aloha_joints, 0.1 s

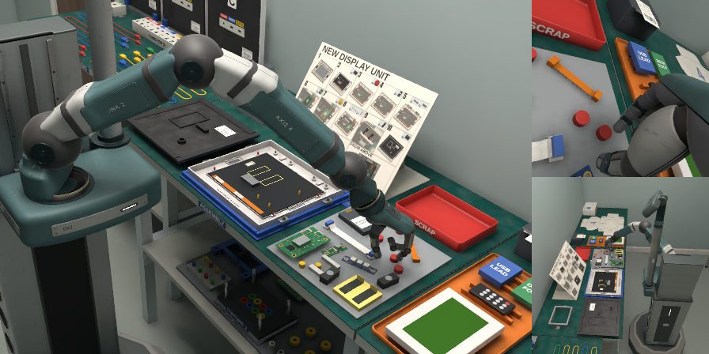R joints -48 51 80 13 1, 511 526 52, -1 0 -100, 67 74 -1, 17, tips 15 24 124, 15 69 125, 6 44 74. Torso joints 575. Base. Camera 1170 -359 900, -66 53 -53, 61 79 4
[-0.840, 0.887, 1.393, 0.223, 0.010, 0.18, 0.015, 0.024, 0.124, 0.015, 0.069, 0.125, 0.006, 0.044, 0.074, 0.575, 0.000, 0.000, 0.000]

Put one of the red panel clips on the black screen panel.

[-0.837, 0.886, 1.400, 0.210, 0.010, 0.18, 0.015, 0.024, 0.124, 0.015, 0.069, 0.125, 0.006, 0.044, 0.075, 0.575, 0.000, 0.000, 0.000]
